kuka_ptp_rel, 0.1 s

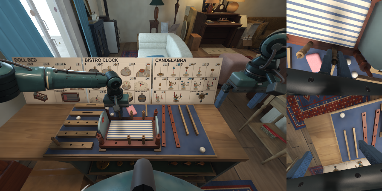R joints 130 68 -123 112 -76 89 -139, 401 -331 265, 0 -1 -100, 2 100 -1, 110. L joints 94 27 -112 88 94 -69 59, 495 123 97, 0 0 -100, 0 100 0, 13. Torso joints 484. Base. Head 0 41. Camera 113 0 560, 75 0 -66, 0 -100 0

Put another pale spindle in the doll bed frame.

L: GRIP(27.6)
